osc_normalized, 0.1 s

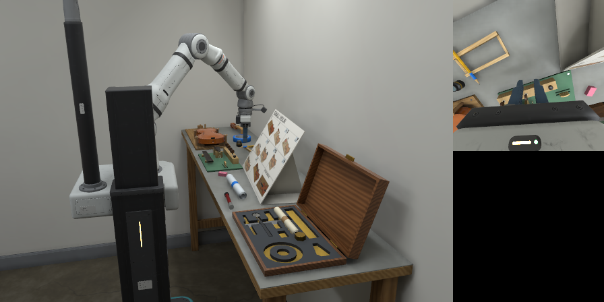R 393 -484 105, 0 1 -100, -98 22 1, 22. Base. Camera -1338 -75 582, 94 -17 -29, -18 -98 -1

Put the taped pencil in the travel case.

[0.141, -0.055, -0.002, -0.005, -0.002, 0.073, 0.60, 0.000, 0.000, 0.000]
